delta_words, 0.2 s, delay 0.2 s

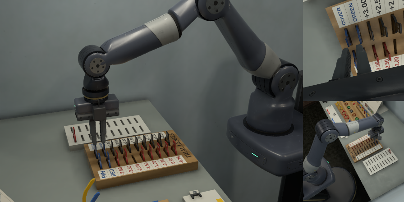R -145 521 898, -1 100 0, 95 1 32, 13. Camera 609, 0 41 91, 100 0 0

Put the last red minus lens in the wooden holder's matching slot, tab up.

R left 66 down 3 away 82
